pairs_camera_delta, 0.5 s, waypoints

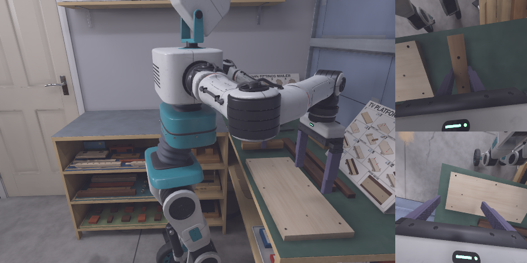R 322 122 694, 2 93 36, -12 -36 93, 128. L 320 61 1217, 2 93 36, -4 -36 93, 40. Base. Camera 542, -2 -93 -36

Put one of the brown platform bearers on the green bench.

R: position x=+0 y=+0 z=+0 rotation rx=-0.1 ry=+0.0 rz=+0.0 | L: position x=-30 y=-45 z=+104 rotation rx=-0.2 ry=-0.7 rz=+0.3 grip=-40 | base forward=+0 left=+0 turn_left=+0.0
